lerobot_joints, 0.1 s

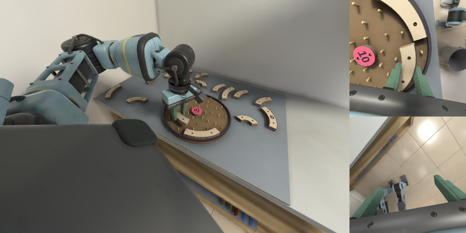R joints 154 73 -91 129 -67 105 -112, 376 -328 181, 0 0 -100, -17 -99 0, 110. L joints 135 70 -94 128 -84 92 -38, 416 308 70, 0 0 -100, -99 11 0, 28. Torso joints 266. Base. Head 52 47. Camera 205 63 406, 42 54 -73, 79 -62 0
{"right_j1.pos": 153.6, "right_j2.pos": 73.5, "right_j3.pos": -91.2, "right_j4.pos": 128.6, "right_j5.pos": -67.4, "right_j6.pos": 104.6, "right_j7.pos": -112.3, "right_grip.pos": 100, "left_j1.pos": 135.0, "left_j2.pos": 69.9, "left_j3.pos": -93.6, "left_j4.pos": 128.0, "left_j5.pos": -84.3, "left_j6.pos": 91.8, "left_j7.pos": -38.4, "left_grip.pos": 25, "t1.pos": 266.3, "forward.pos": 0.0, "left.pos": 0.0, "turn_left.pos": 0.0, "pan.pos": 52.0, "tilt.pos": 46.9}

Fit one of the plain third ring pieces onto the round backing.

{"right_j1.pos": 153.6, "right_j2.pos": 73.5, "right_j3.pos": -91.2, "right_j4.pos": 128.6, "right_j5.pos": -67.4, "right_j6.pos": 104.6, "right_j7.pos": -112.4, "right_grip.pos": 100, "left_j1.pos": 134.4, "left_j2.pos": 69.7, "left_j3.pos": -93.8, "left_j4.pos": 128.0, "left_j5.pos": -84.8, "left_j6.pos": 91.3, "left_j7.pos": -38.4, "left_grip.pos": 23, "t1.pos": 266.3, "forward.pos": 0.0, "left.pos": 0.0, "turn_left.pos": 0.0, "pan.pos": 52.0, "tilt.pos": 46.9}
